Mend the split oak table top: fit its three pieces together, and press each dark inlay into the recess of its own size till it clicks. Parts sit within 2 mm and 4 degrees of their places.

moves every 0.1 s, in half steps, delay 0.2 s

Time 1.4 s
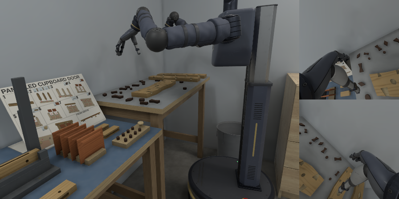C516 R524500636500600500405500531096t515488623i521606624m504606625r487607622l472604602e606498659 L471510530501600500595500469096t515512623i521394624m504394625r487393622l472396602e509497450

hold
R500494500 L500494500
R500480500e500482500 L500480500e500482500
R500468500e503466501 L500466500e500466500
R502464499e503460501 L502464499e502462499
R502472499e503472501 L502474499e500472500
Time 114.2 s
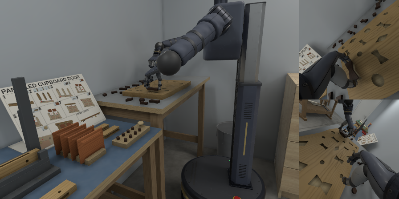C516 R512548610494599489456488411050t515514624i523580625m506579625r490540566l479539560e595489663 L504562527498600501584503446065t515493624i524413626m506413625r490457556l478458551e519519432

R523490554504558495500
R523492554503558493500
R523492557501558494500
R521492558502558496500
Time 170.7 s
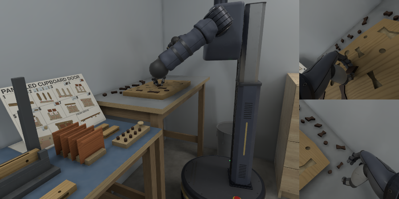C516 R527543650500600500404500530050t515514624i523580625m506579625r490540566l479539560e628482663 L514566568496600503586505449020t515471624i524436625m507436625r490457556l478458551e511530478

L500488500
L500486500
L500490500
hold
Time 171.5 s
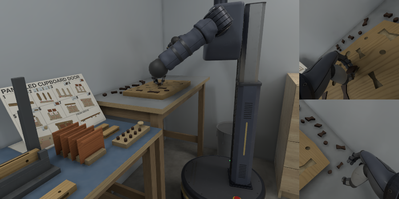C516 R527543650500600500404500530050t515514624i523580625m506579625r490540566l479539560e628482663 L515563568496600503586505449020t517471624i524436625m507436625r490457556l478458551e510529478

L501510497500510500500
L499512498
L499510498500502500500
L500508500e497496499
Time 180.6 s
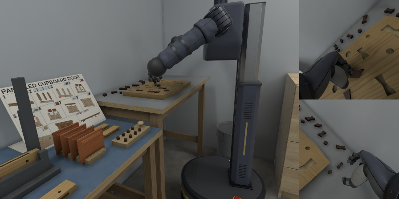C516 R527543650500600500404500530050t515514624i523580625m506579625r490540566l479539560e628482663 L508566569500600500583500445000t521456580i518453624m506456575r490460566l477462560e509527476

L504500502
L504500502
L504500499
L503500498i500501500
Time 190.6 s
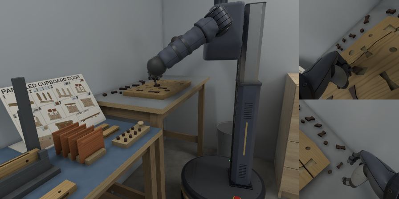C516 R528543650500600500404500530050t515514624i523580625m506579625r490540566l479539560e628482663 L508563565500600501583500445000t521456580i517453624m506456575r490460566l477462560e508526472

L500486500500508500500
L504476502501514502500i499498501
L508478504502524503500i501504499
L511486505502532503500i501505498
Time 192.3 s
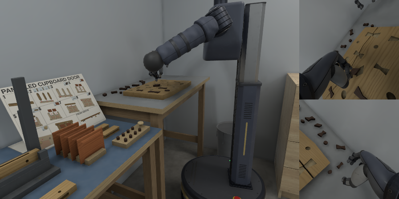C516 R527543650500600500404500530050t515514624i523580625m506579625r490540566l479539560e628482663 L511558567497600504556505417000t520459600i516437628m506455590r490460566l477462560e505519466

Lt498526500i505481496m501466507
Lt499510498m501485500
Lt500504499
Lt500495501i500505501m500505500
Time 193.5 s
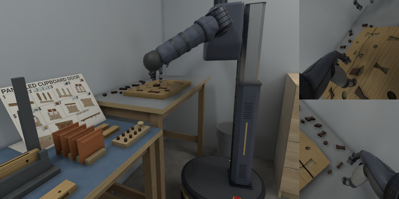C516 R527543650500600500404500530050t515514624i523580625m506579625r490540566l479539560e628482663 L511557567497600504554505416054t515488624i523418626m506418625r490460566l478461560e505519466

L499500498500504500500t500502500m500501500r500500499l501500500
L499500498500504500500t500497500i500504500m500504500l501500500
L500500500500504500500t500499500m500502500r500500501
L500500500t500496500i500501501
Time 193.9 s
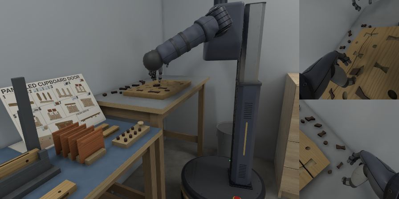C516 R527543650500600500404500530050t515514624i523580625m506579625r490540566l479539560e628482663 L510557567497600504551505414047t515484624i523421625m506422625r490460565l479461559e504518465

L497500499500502500500t501491499i500503500m500503499r500500498l500500498
L497500499500504500500t500498500i500501500m500501500r500500501l500500501
L500500500500504500500t500503500m500499500r500500501l500500501
L500500500500504500500
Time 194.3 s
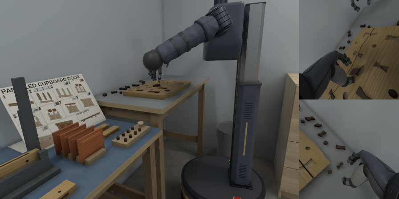C516 R527543650500600500404500530050t515514624i523580625m506579625r490540566l479539560e628482663 L510557567497600504549505413038t516478624i523424625m506425625r490460565l479461558e504518465

hold
L499502498
hold
hold
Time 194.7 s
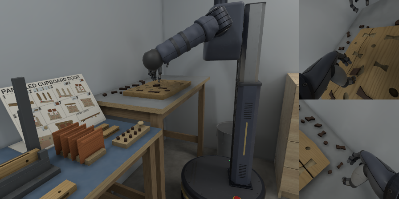C516 R527543650500600500404500530050t515514624i523580625m506579625r490540566l479539560e628482663 L510558567497600504547505412043t515482624i523424625m506424625r490460566l479461560e504518464

hold
L500516500t500492500i500508500m500508500
L500532500t500488500i500511500m500511500
L500536500i500510500m500511500
L500528500t500497500i500501500m500501500r500500499l500500499
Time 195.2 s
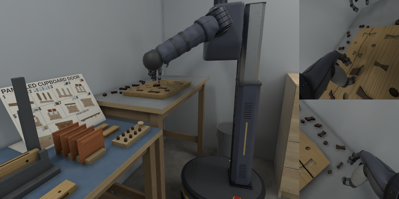C516 R527543650500600500404500530050t515514624i523580625m506579625r490540566l479539560e628482663 L510559567497600504547505412040t515481624i523426625m506426625r490460566l479461560e505518464

L502516499i500502500m500502500r499500500l500501500
Lt500499500m500501500
L500500500t500494499i500505499m500504499r500500499l500500499
Lt501489497i499506498m500505498r501500497l501500497
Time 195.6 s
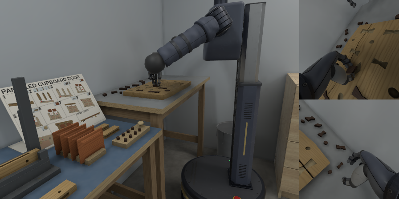C516 R527543650500600500404500530050t515514624i523580625m506579625r490540566l479539560e628482663 L510565567497600504547505412024t515473624i523434625m506433625r490460566l479461559e506521463

Lt501488497m500505498
Lt501490498m500505499r500500497l501499497
Lt501493498i500504499r500500497
Ll501499498
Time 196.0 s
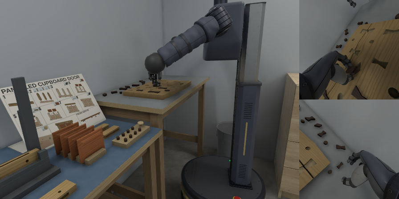C516 R527543650500600500404500530050t515514624i523580625m506579625r490540566l479539560e628482663 L510565567497600504547505412020t515471624i523436625m506435625r490460563l479461557e506521463

L500496500r500500497l500500498
L501482502500494500500l500500498
L504470502500486500500
L512474504500468500500r500499498l500499498e500506529
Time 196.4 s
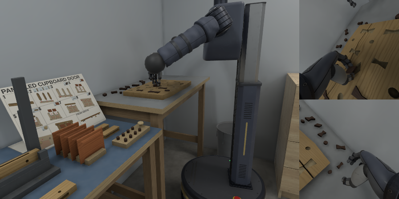C516 R527543650500600500404500530050t515514624i523580625m506579625r490540566l479539560e628482663 L510565567497600504547505412020t515471624i524436625m506436625r491460560l479460554e506521463

L519488507500452500500e510522548
L520496508500444500500e518534560
L520500508500444500500t501490498i499504499r499499499l500499499e521534565
L514506507500458500500t501489497i499505499m500505498r499499499e518526550
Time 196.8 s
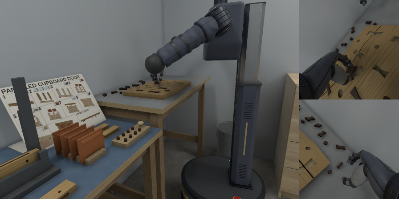C516 R527543650500600500404500530050t515514624i523580625m506579625r490540566l479539560e628482663 L512560567497600504566505425020t515471624i524436625m506436625r491459558l479459552e507523470

L509512503500474500500t501488497m500506498e514518529
L504508499500488500500t500491498m500505498r500499499
Lt500493498i499504499m500504498
L500502500r500499499
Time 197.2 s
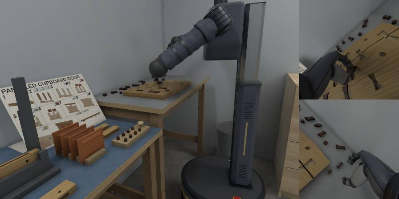C516 R527543651500600500404500530050t515514624i523580625m506579625r490540566l479539560e628482663 L515561569496600503586505450020t515471624i524436625m506436625r490458557l478458551e511529480

Lt501492498
L500502500i500503499
L499510498
L499518498
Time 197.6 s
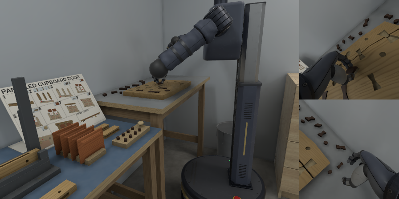C516 R527543650500600500404500530050t515514624i523580625m506579625r490540566l479539560e628482663 L516562569496600503587505451020t515472624i523437625m507436625r490457556l478458551e511530480

L497518499
L498512501
L500508500
hold
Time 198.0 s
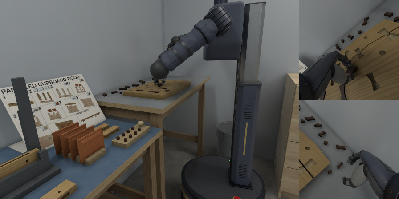C516 R527543650500600500404500530050t515514624i523580625m506579625r490540566l479539560e628482663 L515565569496600503587505451020t515472624i524437625m507436625r490457556l478458551e512531480

hold
L499500498500498500500
L501498497
L502500499500498500500
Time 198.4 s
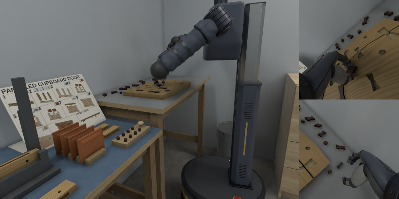C516 R527543650500600500404500530050t515514624i523580625m506579625r490540566l479539560e628482663 L515566569496600503587505451020t515472624i524437625m507436625r490457556l478458551e512531479

L500502500
hold
L500502500
hold
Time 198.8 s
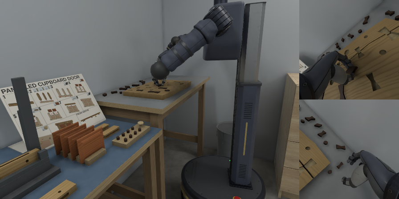C516 R527543650500600500404500530050t515514624i523580625m506579625r490540566l479539560e628482663 L515566569496600503588505452020t515472624i524437625m507436625r490457556l478458551e512531480

hold
Lt501489497i499504499m499505498
Lt501488497i499505499
L498502501
Lm500506498
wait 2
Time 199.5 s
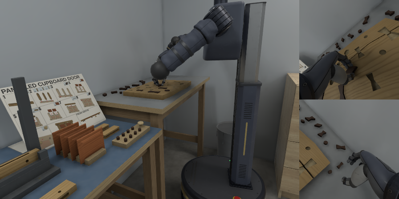C516 R527543650500600500404500530050t515514624i523580625m506579625r490540566l479539560e628482663 L515566569496600503588505452020t515471624i524437625m506436625r490457556l478458551e512531480

Lt501494499i500503499m500503499
L499500498t500499500i500499500m499500500
L499498498t500501500i500498500m500498500
L500494500t500503500i500497500m500497500
L497482502501500502500t500504500i500497500m500496500
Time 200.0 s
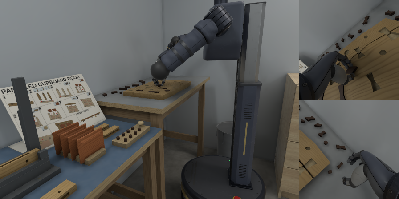C516 R527543650500600500404500530050t515514624i523580625m506579625r490540566l479539560e628482663 L515566569496600503588505452021t515472624i524436625m506436625r490457556l478458551e512531480

L495472503502500503500t500505500i500494500m500495500r500501502l500501501
L496478501r500503503l500501503
Lr500502506l500501503
Lm501499500r500501504l501501506
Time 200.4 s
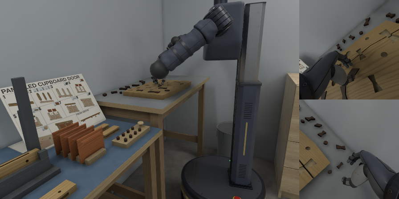C516 R527543650500600500404500530050t515514624i523580625m506579625r490540566l479539560e628482663 L515562569495600503588506452030t515476624i524432625m506431625r490458556l478459551e512530480

Li500499500r500500503
L498500501m500499500r500500502l500500503
L481500508501500504500r500500502l500500502
L466500513503500508500r500500502
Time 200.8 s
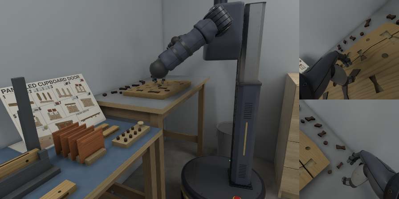C516 R527543650500600500404500530050t515514624i523580625m506579625r490540566l479539560e628482663 L514561569495600503588506452034t515478624i524428625m507429625r490460562l479460557e511530480

L474512508503500505500r500500502e494494494
L491524501r500500502l500501501
L500530500
L502526499
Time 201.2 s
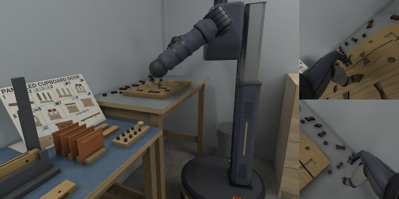C516 R527543651500600500404500530050t515514624i523580625m506579625r490540566l479539560e628482663 L509562571491599505587510452035t515478624i524428625m506428625r490460565l478460559e510529480

L501526497t501501501
L499524498
L497524499
Lt502504502
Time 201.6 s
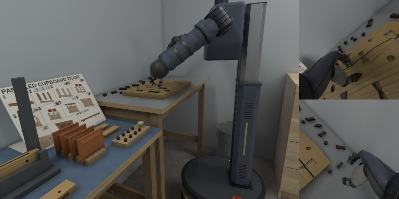C516 R528543650499600500404500530050t515514624i523580625m506579625r490540566l479539560e628482663 L510565571491599506587510452033t514476623i524428625m506428625r490460566l478461560e511530479

L497520499t502505502
L497500499
L491480504501500504500t503506502
L463472527504502509500
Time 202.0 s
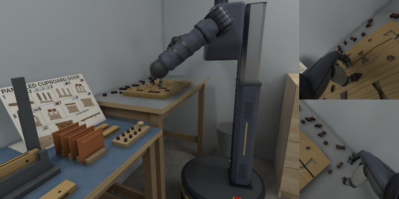C516 R528543650500600500404500530050t515514624i523580625m506579625r490540566l479539560e628482663 L510565571492600505587510452033t514476624i524428625m506428625r490460566l478461560e511530479

L434478546506504513500t500500499e484472520
L419490555509506513500t499497499e485474522
L421502554509506513500e492482520
L444512539507504510500t499499500
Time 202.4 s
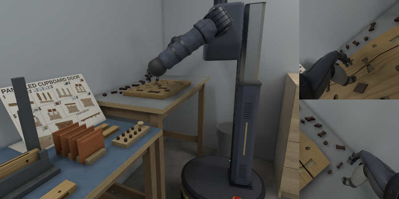C516 R527543650500600500404500530050t515514624i523580625m506579625r490540566l479539560e628482663 L501561576487599507586515451038t517481625i524428625m506428625r490460566l478461560e509526482

L468518521504502507500
L488524508
L498524501
L503520498
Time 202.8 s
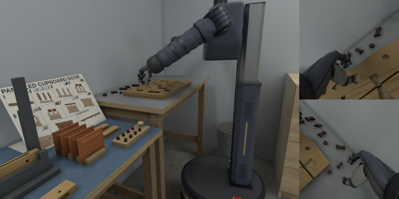C516 R527543651500600500404500530050t515514624i523580625m506579625r490540566l479539560e628482663 L488563585480597512583523449036t515479625i524428625m506428625r490460566l478461560e508524486

L503512498
L507504496
L510500493
L510500493
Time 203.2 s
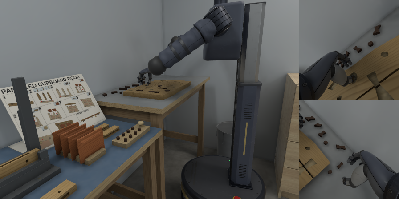C516 R527543650500600500404500530050t515514624i523580625m506579625r490540566l479539560e628482663 L488567585479597512583524449036t515479625i524428625m506428625r490460566l478461560e510526486

L508500495
L508502495
L508502495
L507500496
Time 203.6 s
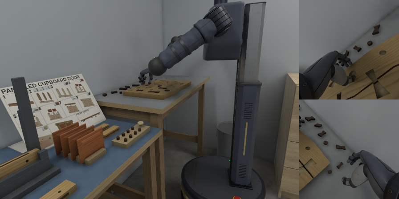C516 R527543650500600500404500530050t515514624i523580625m506579625r490540566l479539560e628482663 L490567584479597512583524449034t515477624i524428625m506428625r490460566l478461560e510527485

L508500497t499506500
Lt499507500
Lt499509500
L503502498t499509501
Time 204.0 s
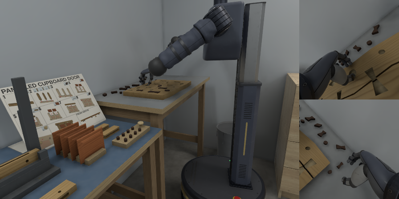C516 R527543650500600500404500530050t515514624i523580625m506579625r490540566l479539560e628482663 L491567583479597512583524450030t515473624i524428625m506428625r490460566l478461560e510527484

Lt500510501
hold
L502502499t500514501i500496500m500496500
L497500502t500516501
L488494503t500516501
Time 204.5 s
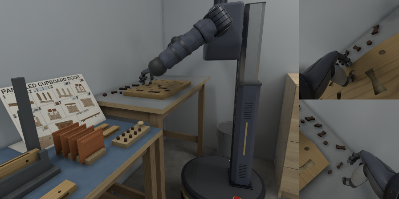C516 R527543651500600500404500530050t515514624i523580625m506579625r490540566l479539560e628482663 L492567583479597512583524449032t515475623i524428625m506428625r490460566l478461560e510528484

L478478495500496500500t500515501
L466462481499490498500e484476494
L442468466499482496500t499502500e481472486
L418486456497474492500t500494500
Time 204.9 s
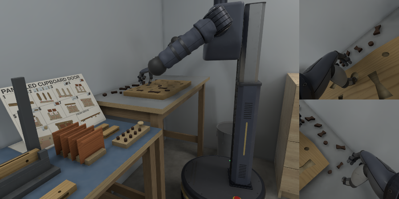C516 R527543651500600500404500530050t515514624i523580625m506579625r490540566l479539560e628482663 L489565583479597512584524450049t516488624i524424625m506424625r490460566l478461560e509526484

L408496450497470492500t500491500
L408498450497470492500t500492500
L409498449497472495500
L411498451498472494500
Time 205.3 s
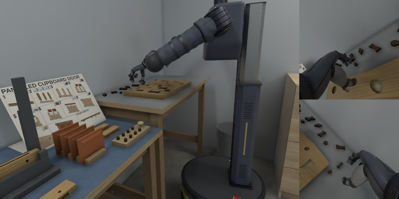C516 R527543650500600500404500530050t515514624i523580625m506579625r490540566l479539560e628482663 L473560574482598507592519466048t515487625i524424625m506424625r490460566l478461560e506522481

L409498449498472494500e487478499
L409500449498472494500
L409500449500470493500
L411500451500470493500
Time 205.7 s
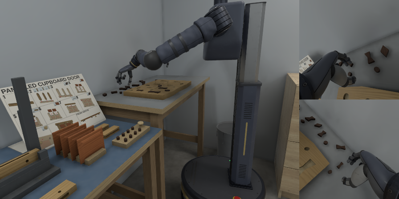C516 R527543650500600500404500530050t515514624i523580625m506579625r490540566l479539560e628482663 L453560563487599502598513486044t515483625i524424625m506424625r490460566l478461560e504518480

L411502451500472493500
L416508452500474493500
L442518466501482497500
L470524484500490500500
